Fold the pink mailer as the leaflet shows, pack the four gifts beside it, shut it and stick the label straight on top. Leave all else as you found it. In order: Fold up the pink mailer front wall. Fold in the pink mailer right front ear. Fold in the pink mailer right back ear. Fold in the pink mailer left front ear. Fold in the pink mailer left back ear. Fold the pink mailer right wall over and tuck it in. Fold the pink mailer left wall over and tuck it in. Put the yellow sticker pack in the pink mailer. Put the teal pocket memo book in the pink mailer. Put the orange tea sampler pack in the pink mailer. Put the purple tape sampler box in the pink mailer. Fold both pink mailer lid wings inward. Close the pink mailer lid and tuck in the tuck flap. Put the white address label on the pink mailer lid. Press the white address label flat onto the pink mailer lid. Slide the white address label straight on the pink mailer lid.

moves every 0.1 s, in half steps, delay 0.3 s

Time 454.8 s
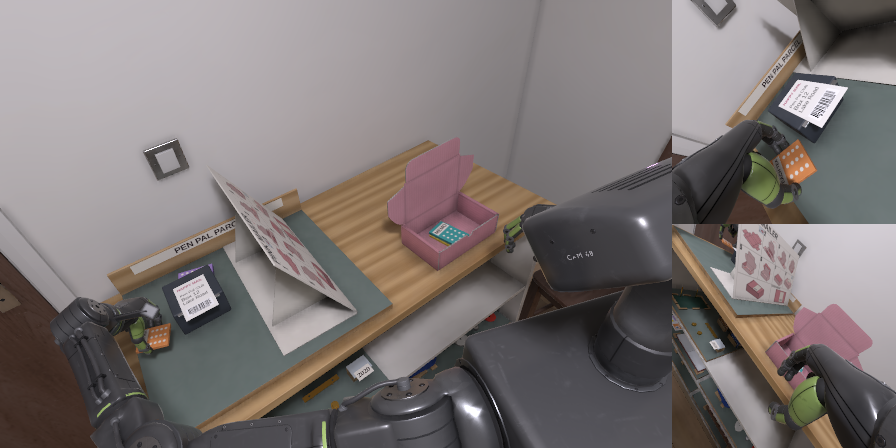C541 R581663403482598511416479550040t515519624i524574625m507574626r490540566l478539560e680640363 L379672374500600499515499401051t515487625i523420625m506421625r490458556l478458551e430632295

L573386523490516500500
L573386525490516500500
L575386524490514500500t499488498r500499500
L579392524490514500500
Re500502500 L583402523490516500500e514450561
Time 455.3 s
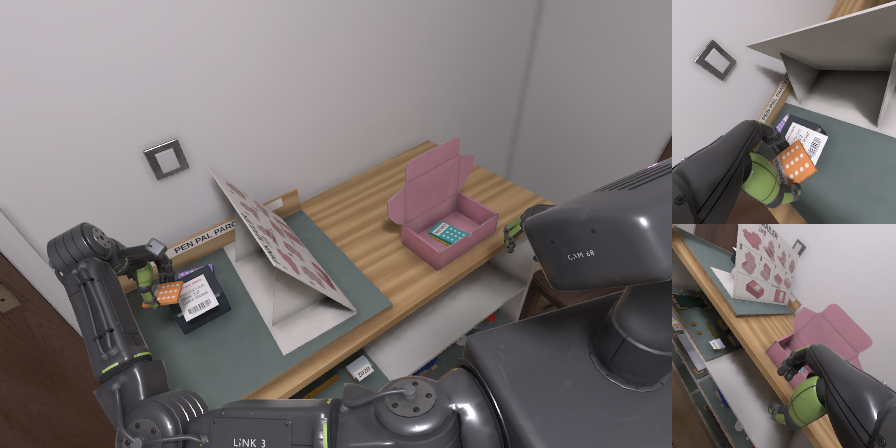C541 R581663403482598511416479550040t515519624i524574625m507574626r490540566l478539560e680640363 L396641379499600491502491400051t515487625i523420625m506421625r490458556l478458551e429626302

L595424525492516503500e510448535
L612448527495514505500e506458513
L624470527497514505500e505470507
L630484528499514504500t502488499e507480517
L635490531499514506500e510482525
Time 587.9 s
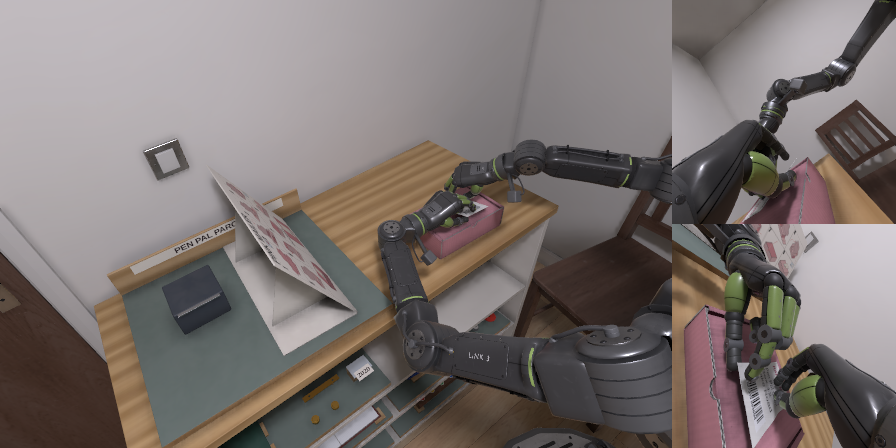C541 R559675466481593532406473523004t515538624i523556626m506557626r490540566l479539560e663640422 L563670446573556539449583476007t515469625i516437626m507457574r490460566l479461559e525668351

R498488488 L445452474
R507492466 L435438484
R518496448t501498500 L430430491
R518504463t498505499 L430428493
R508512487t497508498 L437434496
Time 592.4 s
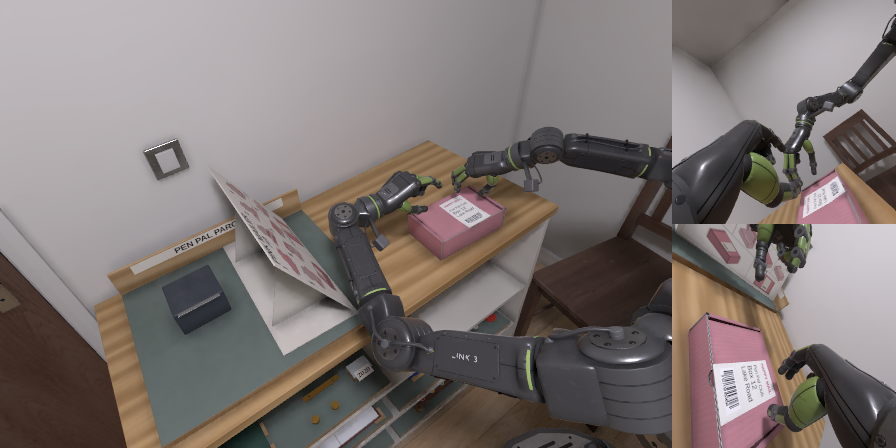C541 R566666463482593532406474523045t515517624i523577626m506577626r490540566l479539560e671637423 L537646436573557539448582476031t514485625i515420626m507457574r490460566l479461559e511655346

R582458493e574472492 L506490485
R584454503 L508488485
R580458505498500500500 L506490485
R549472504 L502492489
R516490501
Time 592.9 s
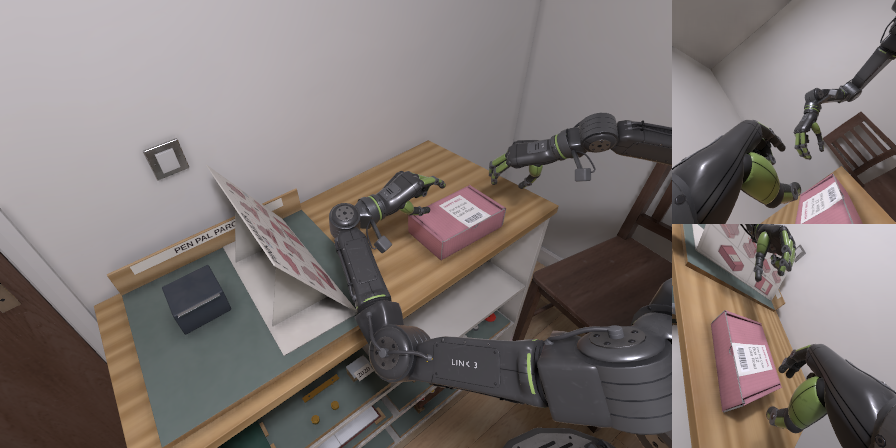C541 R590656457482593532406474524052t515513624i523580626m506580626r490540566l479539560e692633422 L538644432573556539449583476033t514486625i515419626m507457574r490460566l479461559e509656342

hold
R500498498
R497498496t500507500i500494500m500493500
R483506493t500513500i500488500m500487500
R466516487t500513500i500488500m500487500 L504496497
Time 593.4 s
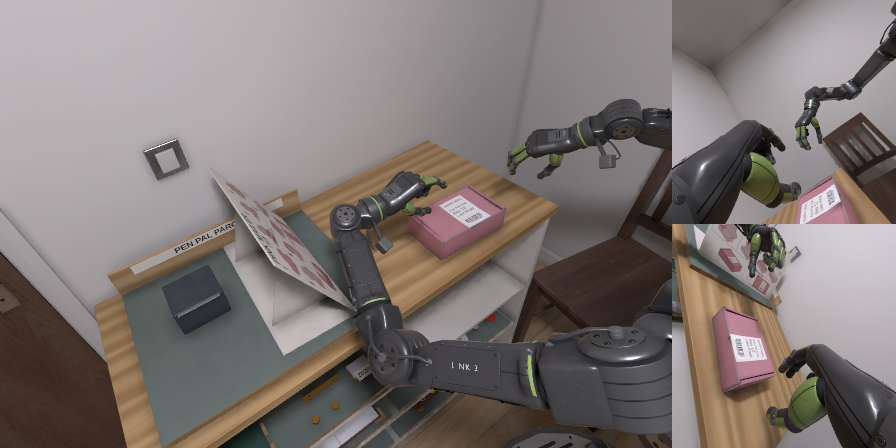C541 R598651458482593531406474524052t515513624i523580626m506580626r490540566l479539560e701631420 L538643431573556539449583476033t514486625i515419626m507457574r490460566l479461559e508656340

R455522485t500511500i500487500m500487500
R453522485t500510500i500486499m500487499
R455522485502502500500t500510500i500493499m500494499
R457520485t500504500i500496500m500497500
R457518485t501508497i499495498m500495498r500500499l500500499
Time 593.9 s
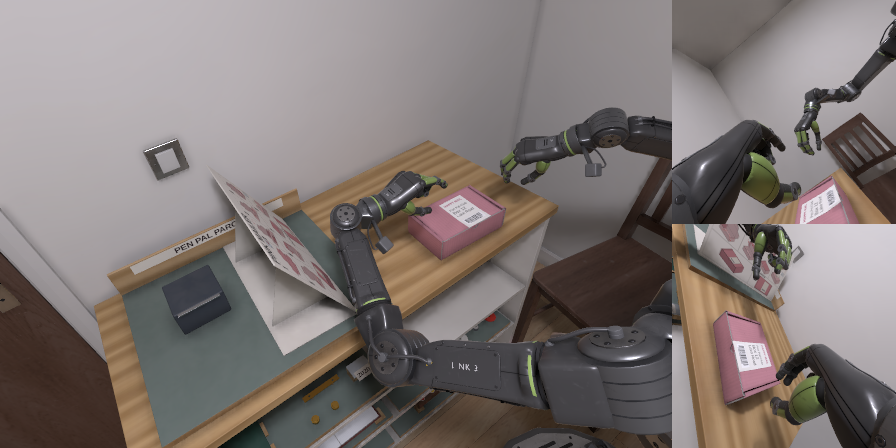C541 R590655456482593531406474524021t515528624i523565626m506564626r490540566l479539560e696633421 L539643431573556539449583476033t514486625i515419626m507457574r490460566l479461559e508656340

R455520485t500503500i500497500m500498500r500500501l501500500
R455522487t501512496i499495498m500495497r500500499l500500499
R457522487t502524490i498490496m499490495r500500497l500500497
R461524486t500503499i500499500m500498500r499500500l500499500
R465528485t500501500i500498500m500499501r500500497l501500497
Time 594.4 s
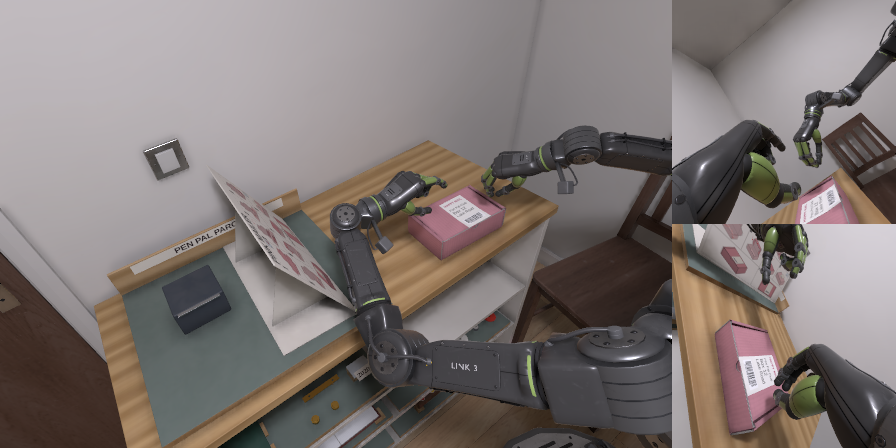C541 R577661452482593531407474525003t516538623i523556625m506556624r490540566l479539559e684636423 L538643431573556539449583476033t514486625i515419626m507457574r490460566l479461559e508656340

R470534489502502500500t500493503i501503501m501504502r500500502l500500502
R474538490t499493503i501502501r500500502
R485534494r500500502l500500502e487512496
R497526496m500501501r500500501e495510497
R504518499t500499500e504508497
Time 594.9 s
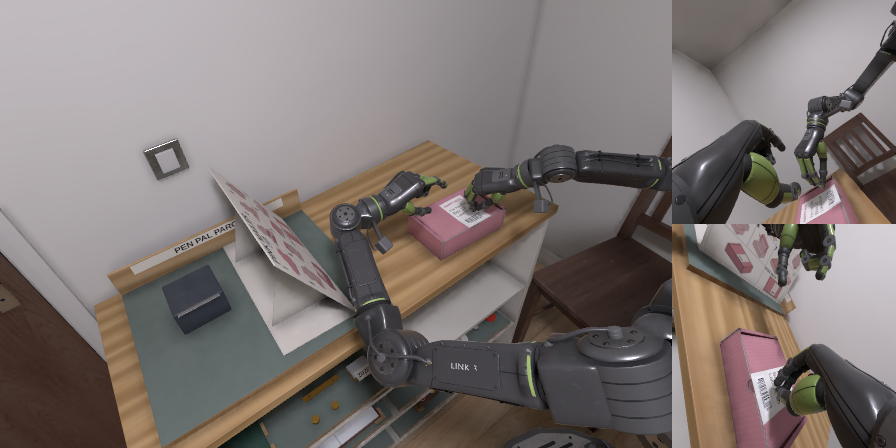C541 R567670449483593532407474525000t516542623i523555625m506554624r490540564l479539558e674641422 L538643431573556539449583476033t514486625i515419626m507457574r490460566l479461559e508656340

R504512499e500508498
R504514499
R502516502
Rt503497501
Rt503496502
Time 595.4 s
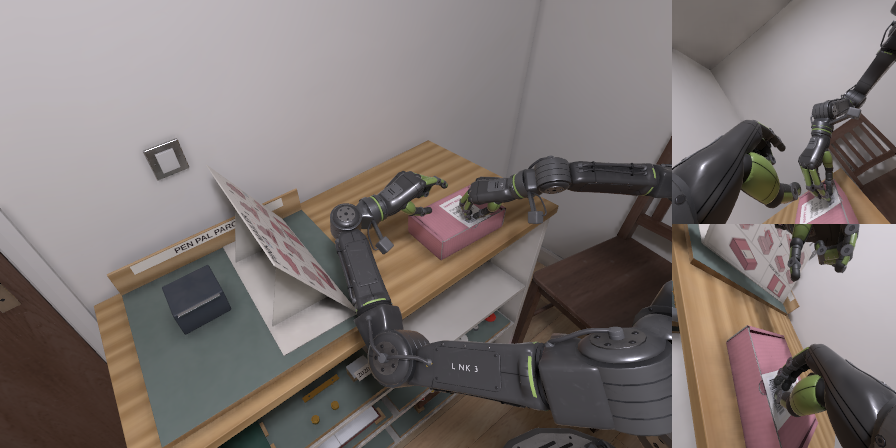C541 R566675448482593532407473525002t513539624i524557626m506556625r490540566l479539559e673643422 L539643430573556539449583477033t514486625i515419626m507457574r490460566l479461559e508656340

Rt504494502
hold
R504510501t505487502i500505500m500506500
R504498499t506472501i500517500m500518500
R504480499t506461500i499519500m500521500
R514458500t505460499i500518500m500518500
R527442504t503471497m500509500
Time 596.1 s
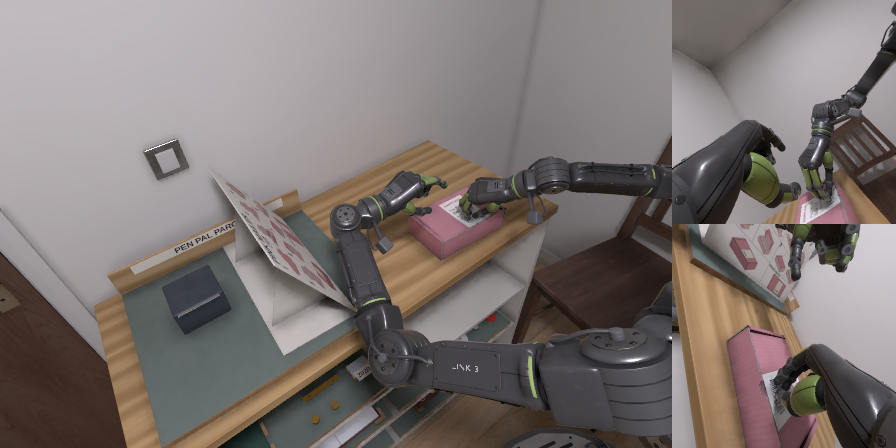C541 R565675448482593532407473525001t513540623i524557626m506556625r490540566l479539559e672644422 L539643431573556539449583476033t514486625i515419626m507457574r490460566l479461559e508656341

R542440509t499501500
R557452513t497513502
R566460518t497515502
R570464517498500500500
R572464517t498504500e562474496
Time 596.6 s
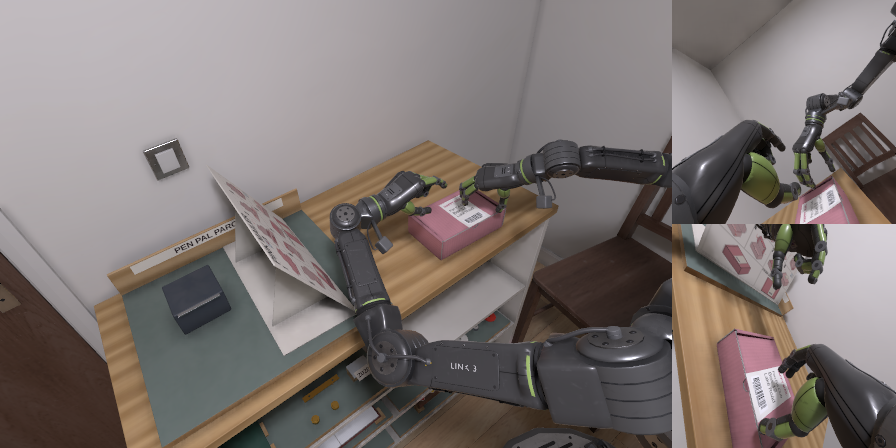C541 R570665450483593532407474525067t519498623i524580626m507580626r490540566l479539559e677638423 L538643431573556539449583476033t514486625i515419626m507457574r490460566l479461559e508656340

R572464519
R572464519498498500500
R565468516
R540480510500500502500
R514492502
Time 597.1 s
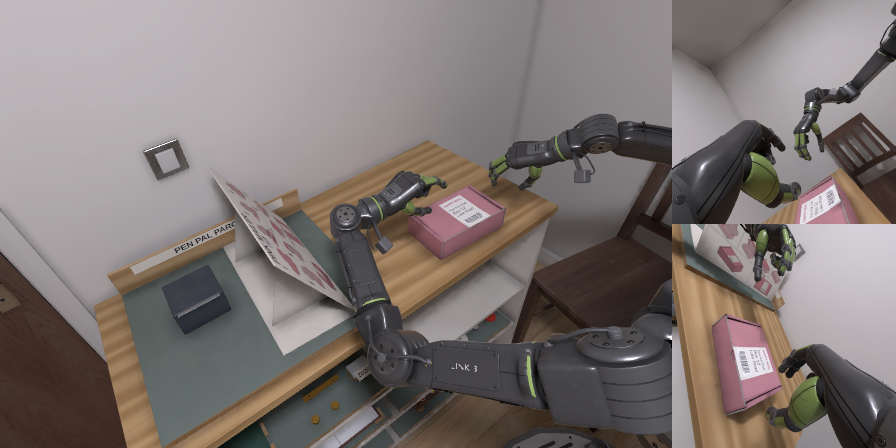C541 R589655455483593532407474525052t515513625i524580626m507580626r490540566l479539559e693632422 L538643431573556539449583476033t514486625i515419626m507457574r490460566l479461559e508657340

hold
hold
hold
hold
R489506498500508500500t500511500i500488500m500488500 L516510510497500507500t500487500i500512500
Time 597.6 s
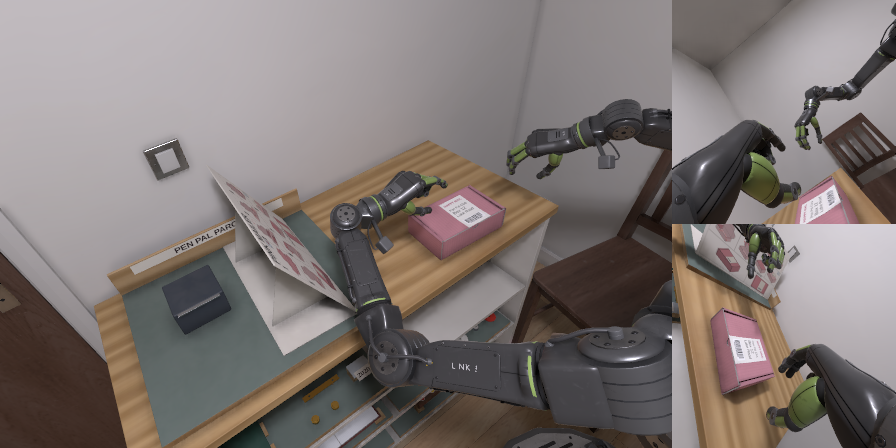C541 R598651458482593532407473525052t515513625i524580626m507580626r490540566l479539559e701631420 L539643431573556539449582476033t514486625i515419626m507457574r490460566l479461559e508657340

R477516498500516500500 L529522520494500513500
R473522496500518500500t500511500i500487500m500487500 L534526525490500516500t500487500i500513500
R475520496502518500500t500511500i500487500m500487500 L532526525490500516500t500488500i501514500
R475518494502518500500t500511500i500488500m500488500 L534526525490500516500t500489500i501513500
R475518494502518500500t500511499i500493499m500494499 L536524525491500518500t501495498i501507498
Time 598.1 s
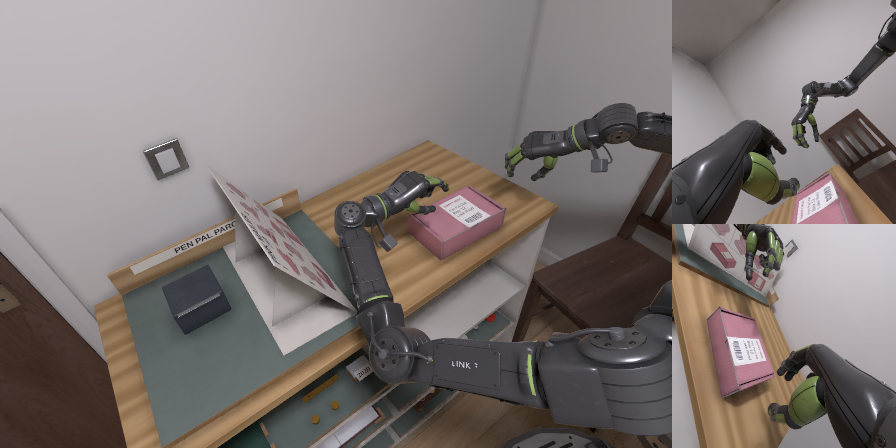C541 R595653457484593532408473530036t515521625i524571626m507571626r490540566l479539559e698632421 L541646433570561538445579475020t514477625i515428626m507457574r490460566l479461559e509656342

R475520496500518498500t500505499i500496499m500496499 L534524523493498517500t502481493i503519492m500500498r500500498l500500498e508486523
R473520496500518498500t500501499 L534526523492500515500t501494498i501507498m499500500r500500499l500501500e510486523
R475520496502516500500t501506498i499495499m499495499r500500499 L534526523490500516500t502485495i503516495m500500498r500500498l500500498
R477522496502516500500t500502500i499500500m500499500r500500501 L534528525490500516500t501493498i501508498m500500497r500500497l501499497
R483522495502512500500t501508498i499496499m500496498r500500499 L534528523494500513500t500501501i499499501l501499497
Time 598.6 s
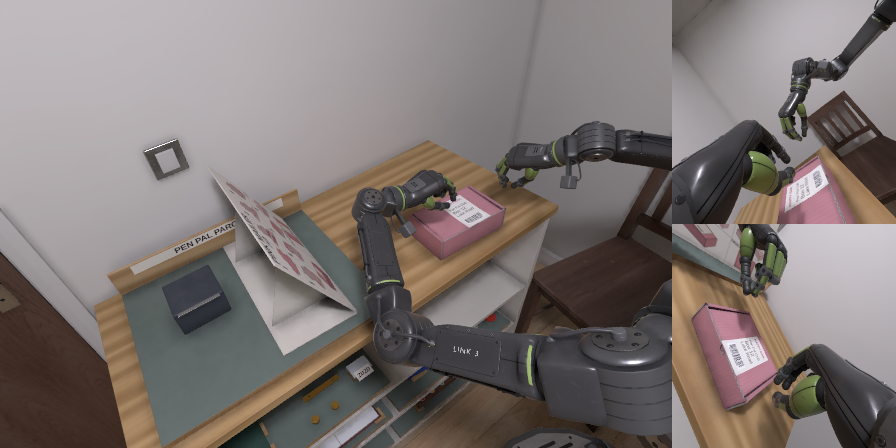C541 R588659457490593534415474545007t515535624i524557625m507558625r490540566l479539559e688635423 L550654440559574532433567468000t515462623i517446623m507457574r490460566l479461559e511654348

R487526492502506500500t500499502i500502501m500502501r500500501 L531530519497500509500t499504502i499493502m500500503r500500502l500500502
R489528494t500506498i500497499m500497499r500500499 L531534515499498504500i499494501r500500502l500500503
R491530493t499496502i501503501m500503502r500500501 L531536513i499496501r500500502l500500502
R493532493m500502501 L529538514r500500502l500500501
R493528493t500496501m500503501 L527534514t500499500
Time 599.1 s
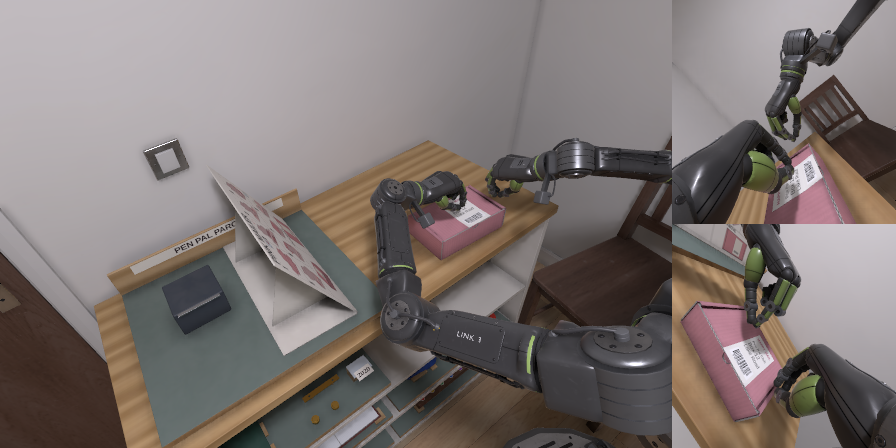C541 R582665456494593536421474555000t516541623i523554625m506554624r490540566l479539559e680639423 L558663447550583526426556464000t515461624i517447625m506457571r490460563l479460556e516652355

R497516496i500501500 L517520507
hold
hold
hold
R502498498
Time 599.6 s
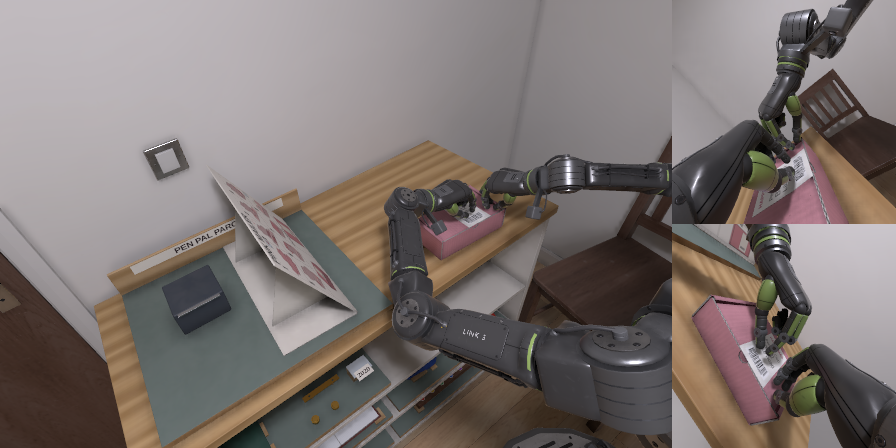C541 R579673455494593536421474555004t515538624i524556625m506556625r490540566l479539559e678643422 L565672451549583526426556463000t515463625i516443626m506457575r490460566l478461559e521656358

hold
R502500498 L502502498
R503506495 L503506495
R503508493 L503508495
R503508495 L501508496
R502506498 L502508498
R502506498 L502506498t500501500
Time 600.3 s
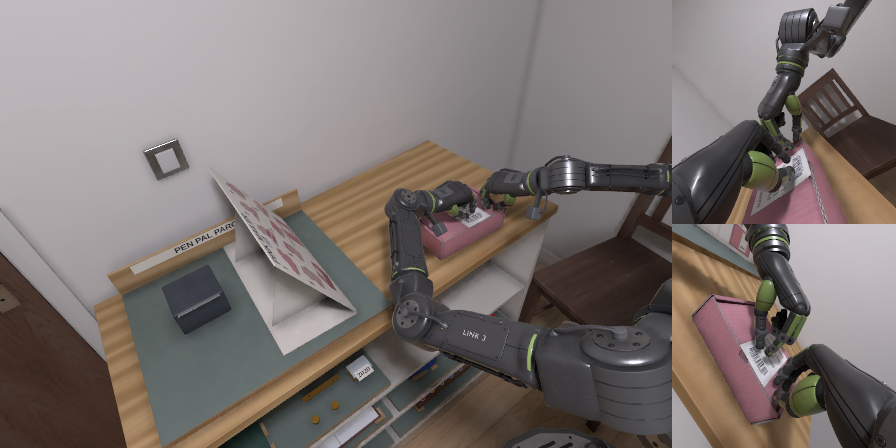C541 R580674454494593536421474555004t515538624i524556625m506556625r490540566l479539559e678644422 L565673450549583527426556463000t515463625i516443626m506457575r490460566l478461559e521657357

Rt500498501 L502506498
Lt500503501
R502502500 L504504499t500505501
Rt501496501
Rt501495501 Lt500506501
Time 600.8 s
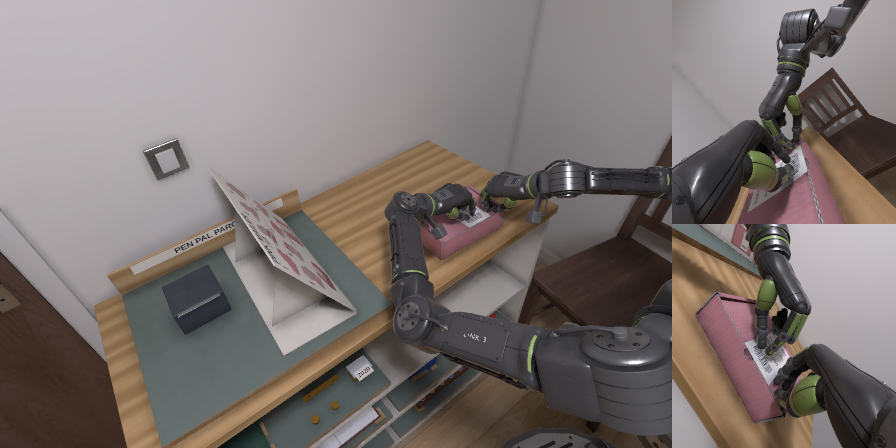C541 R580675454494593536421474555002t514540623i524556625m506556625r490540566l479539559e679645421 L565674450549583527426556463000t515460624i516443626m506457575r490460566l478461559e521658357

Lt500507502
R502504498t502495502 L504502497
R504506497t502494502 Lt500507502
Lt500507502
R505506495t502493502 Lt500507502
R505506493t502492502 Lt500508502
R505506493 Lt500508502
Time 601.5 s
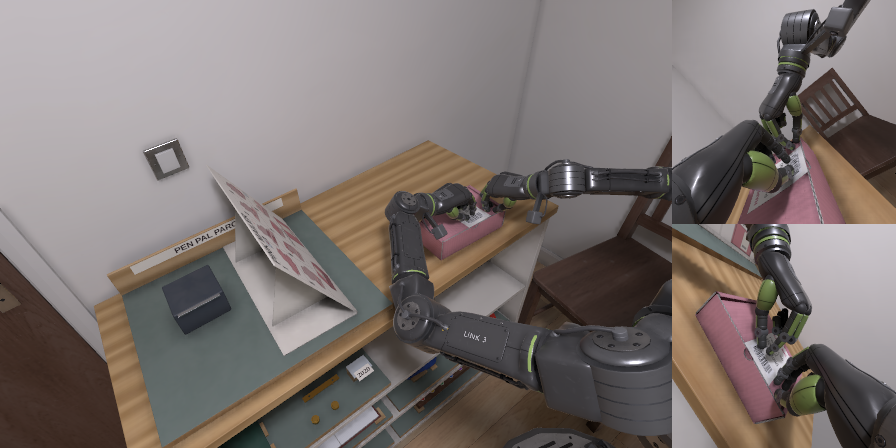C541 R580675454494593536421473555002t514540624i524556625m506556625r490540566l479539559e679645421 L565674450550583527426556463000t515461624i516443626m506457575r490460566l478461559e521658357

R505506493t503491502 L502504498498502502500
Rt503490503 Lt500509502
Rt503489503
Lt499508502
Rt503489502
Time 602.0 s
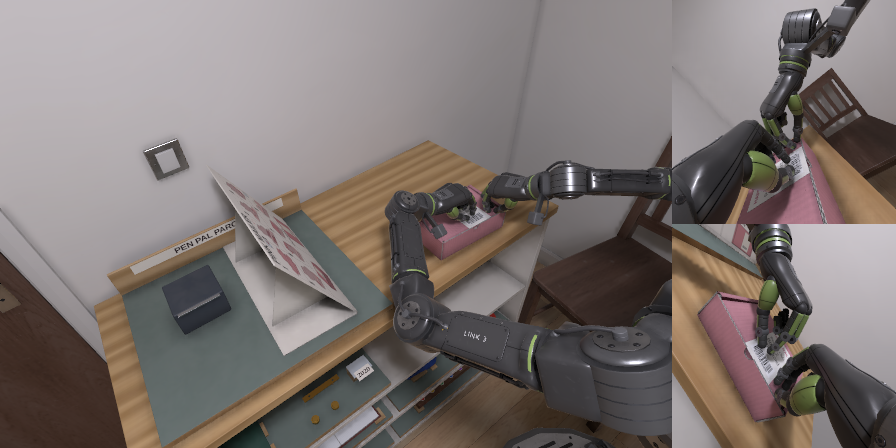C541 R580675453494593536421473555001t514540624i524557625m506556625r490540566l479539559e679645421 L565674450549583526425556464000t516462624i516443626m506457575r490460566l478461559e521657357

R504506497t503489502 Lt499509502
R504500497t504476501i500511500m500511500 L502498500t499522501i499489500
R502488498t504460499i500519500m500523500 L502488498t499537499i499477500
R506474499t503458497i500521500m500522500 L493470493t498541497
R514462498t501466496i500514500 L479452483t498533496i500487499e476476490
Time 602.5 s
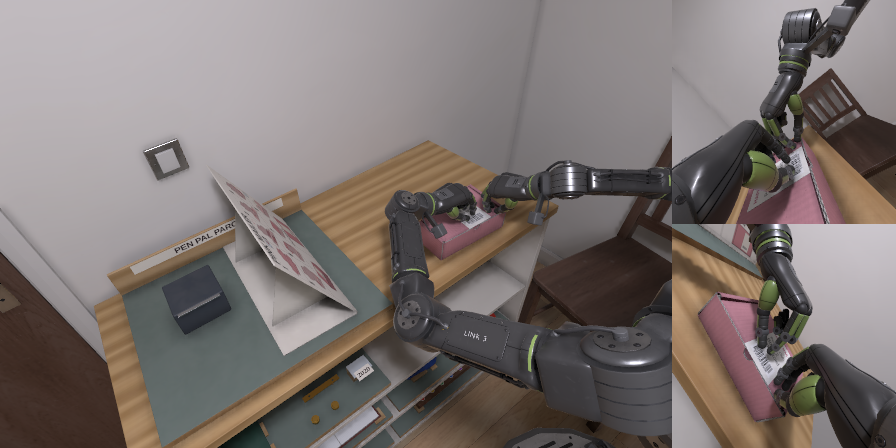C541 R580675453494593536421473555003t515538624i524557625m506557625r490540566l479539559e679645421 L565674450549583526425556464000t516462624i516443626m506457575r490460566l478461559e521657358

R518454499t501483497 L470440475t500517497
R518450499t498509502 L467436469t500492501
R525454502t497517503e517472505 L464442467t500485503
R527456504t497517502e523472504 L460448464t500485502
R531460505 L457450462t500492501
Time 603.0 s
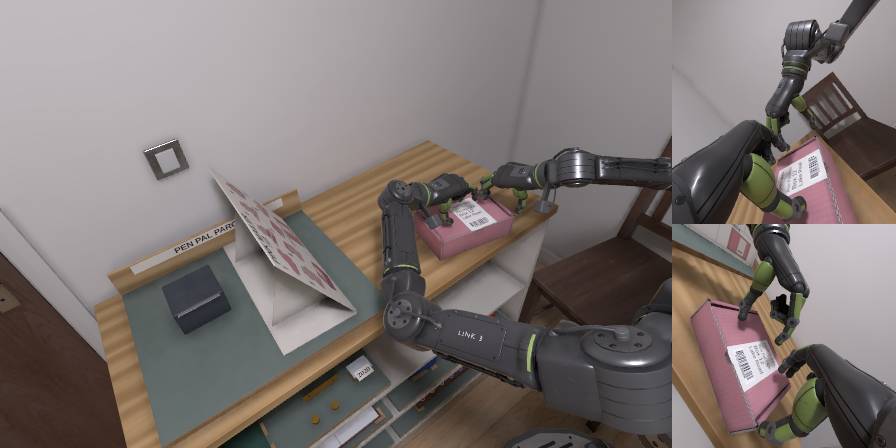C541 R582668453494593536421474555070t519494621i524579625m506580626r490540566l479539559e681641422 L561665447549583526425555463050t515504622i515420625m506457575r490460566l478461559e516653355

R533462505498500500500t499504500 L455450461500500498500
R533462505 L457452460
R533460505 L457452460500500500500
R527468502 L467462469
hold
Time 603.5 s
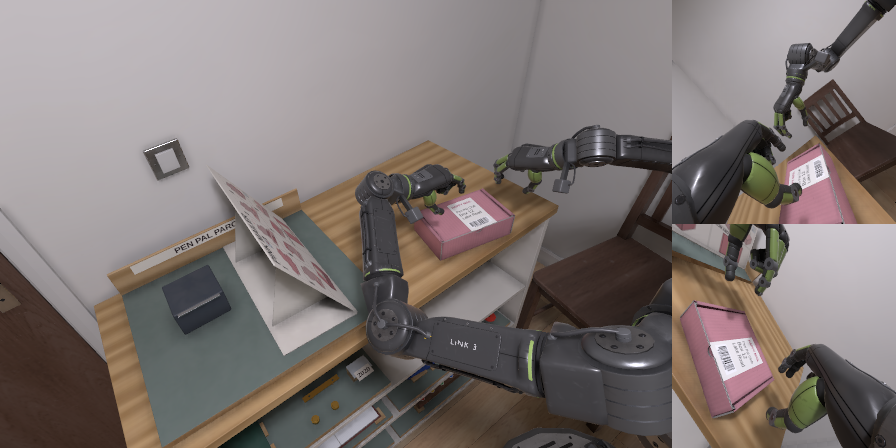C541 R590657455494593536421474555053t515512624i524580625m506581625r490540566l479539559e687635423 L550651438549583526425556463034t515487624i515420625m506457575r490460566l478461559e509648348

L500496498
hold
R502498500
hold
hold
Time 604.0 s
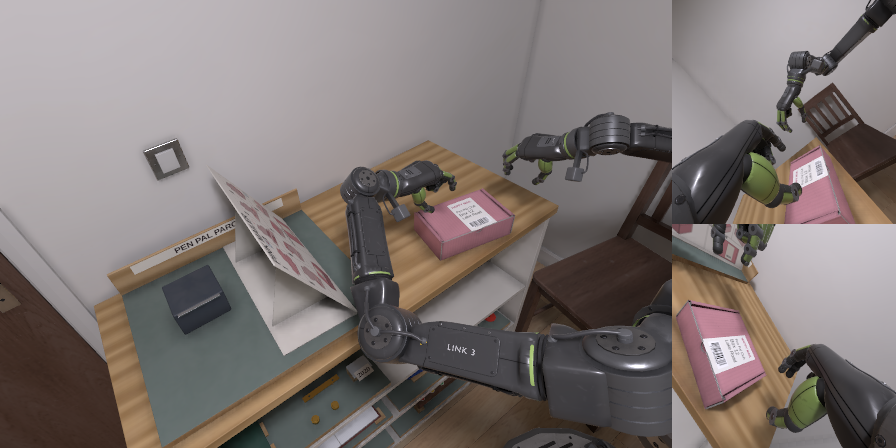C541 R594651456494593536421474555052t515513624i524580625m506581625r490540566l479539559e691632423 L542644432549583526425556463034t515487625i515420625m506457575r490460566l478461559e505645344

R502496498 L503498495
L504498497
hold
hold
hold
hold
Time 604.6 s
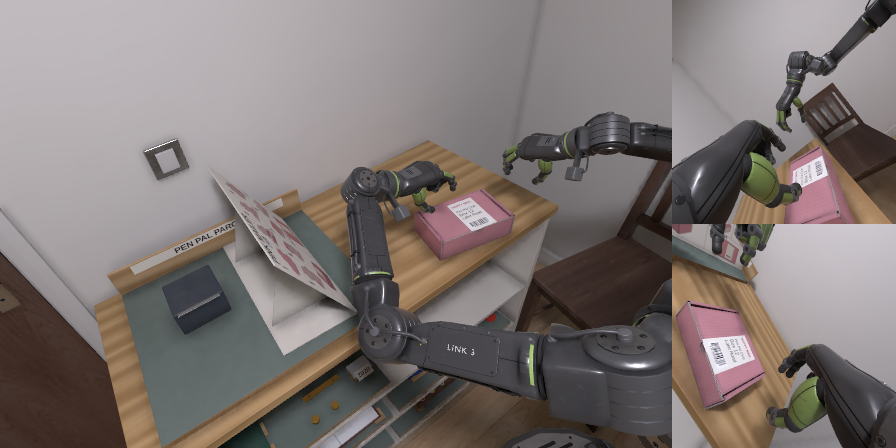C541 R594651456494593536421474555052t515513624i524580625m506581625r490540566l479539559e691632423 L543644432549583526425556463034t515487625i515420625m506457575r490460566l478461559e505645344

hold
hold
hold
hold
hold
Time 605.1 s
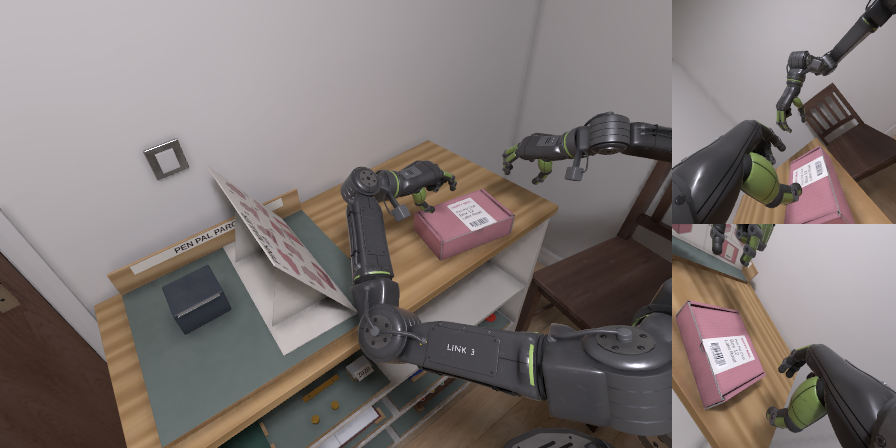C541 R594651456494593536421474555052t515513624i524580625m506581625r490540566l479539559e691632423 L543644432549583526425556463034t515487625i515420625m506457575r490460566l478461559e505645344

hold
hold
hold
hold
hold
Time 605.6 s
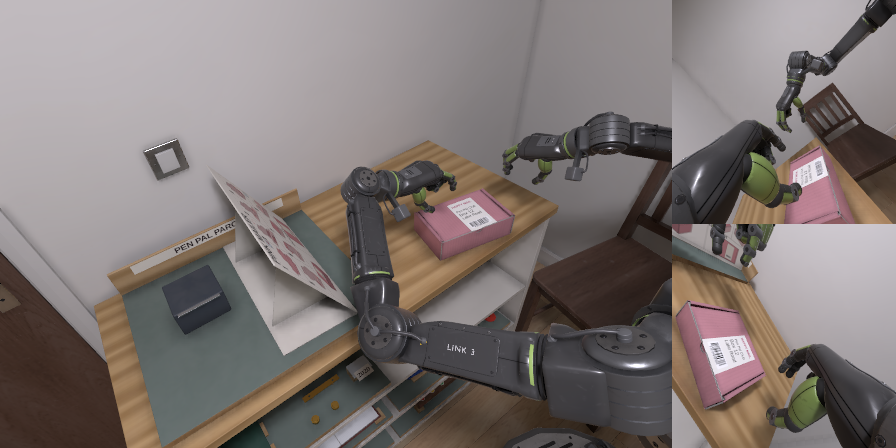C541 R594651456494593536421474555052t515513624i524580625m506581625r490540566l479539559e691632423 L543644432549583526425556463034t515487625i515420625m506457575r490460566l478461559e505645344

done
